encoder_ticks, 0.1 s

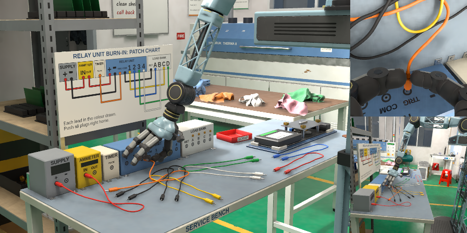R joints 11 81 21 91 -26 -4 -76, 748 162 50, 25 35 -90, -7 94 34, 4, tips 0 -15 159, 30 95 176, 0 12 161, -30 95 176. Torso joints 847. Base. Camera -629 1091 571, 78 -59 -21, -61 -79 -1
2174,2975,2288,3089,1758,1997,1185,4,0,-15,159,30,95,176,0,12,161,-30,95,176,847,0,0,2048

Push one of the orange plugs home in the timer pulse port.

2177,2980,2294,3080,1750,1998,1180,0,0,-4,151,30,95,176,0,-7,148,-30,95,176,847,0,0,2048
